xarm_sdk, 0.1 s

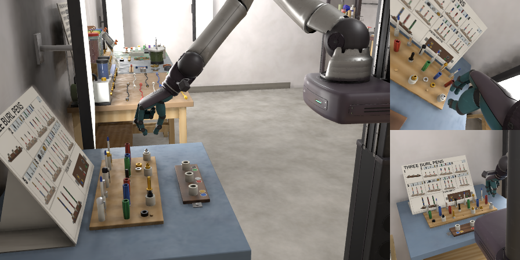R 607 -113 109, 8 -5 -100, 99 8 8, 17, tips 15 31 124, 23 63 126, 6 63 126, -10 40 66, -21 39 60. Base. Camera 542 1093 514, -6 -95 -32, -100 7 -1
arm.set_servo_cartesian([606.6, -113.2, 109.3, 175.5, 3.4, 94.1])
arm.set_gripper_position(154)
arm.move_thumb(15.1, 30.6, 124.5)
arm.move_index(23.4, 63.3, 126.0)
arm.move_middle(6.4, 62.8, 125.7)
arm.move_ring(-9.7, 39.9, 66.4)
arm.move_little(-21.4, 39.0, 60.0)
base.move(0.0, 0.0, 0.0)

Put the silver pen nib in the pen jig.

arm.set_servo_cartesian([620.1, -113.6, 78.5, 174.9, 4.1, 93.9])
arm.set_gripper_position(156)
arm.move_thumb(15.3, 30.2, 124.6)
arm.move_index(23.4, 63.3, 124.9)
arm.move_middle(6.4, 62.7, 125.7)
arm.move_ring(-9.7, 40.0, 66.5)
arm.move_little(-21.2, 39.0, 60.1)
base.move(-0.2, 0.0, 0.0)
